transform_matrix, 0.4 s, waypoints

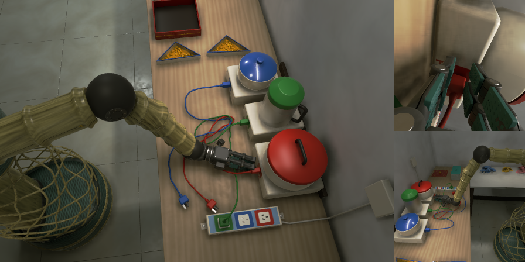R 975 -336 51, 85 -52 -10, 8 -5 99, 23. Camera 661 -609 1092, 14 41 -90, 95 -32 1
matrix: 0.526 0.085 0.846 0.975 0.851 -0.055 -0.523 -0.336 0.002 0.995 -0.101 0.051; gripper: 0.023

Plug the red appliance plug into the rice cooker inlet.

matrix: 0.527 0.084 0.846 0.974 0.850 -0.054 -0.524 -0.336 0.002 0.995 -0.100 0.052; gripper: 0.039
